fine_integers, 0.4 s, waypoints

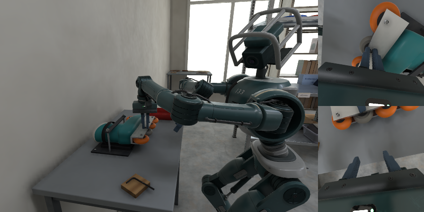R 381 100 110, 51 -2 -86, -1 -100 1, 63. L 535 99 97, 1 0 -100, 98 21 1, 9. Base. Camera 330 831 438, 18 -94 -30, -98 -18 -1
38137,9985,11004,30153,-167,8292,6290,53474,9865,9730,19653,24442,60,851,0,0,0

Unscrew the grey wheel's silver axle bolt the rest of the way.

38162,9990,10980,30154,-164,8286,6290,53522,9875,9628,25177,18688,39,2351,-2,-11,0
